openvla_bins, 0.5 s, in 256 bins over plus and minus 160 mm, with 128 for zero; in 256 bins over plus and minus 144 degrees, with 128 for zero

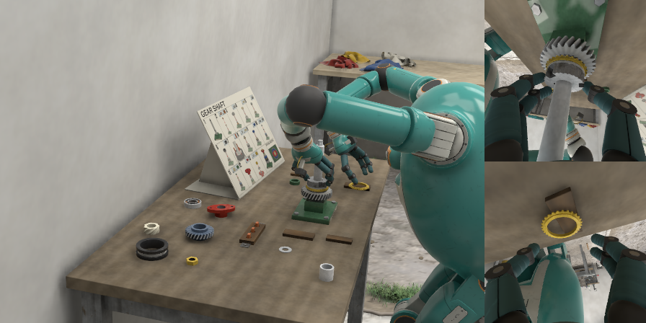R 387 43 2149, 49 87 2, 56 -33 76, 79, tips 0 -49 145, 12 47 146, -12 47 146. L 220 48 1937, 34 64 68, -87 -7 50, 50, tips 0 34 145, 12 -37 147, -12 -28 146. Camera 766, 3 -95 -32

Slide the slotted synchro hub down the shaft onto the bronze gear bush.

128 128 128 128 128 128 160 128 128 128 128 128 128 128 128 128 129 129 128 128 128 128 104 128 136 129 128 118 129 128 126 128
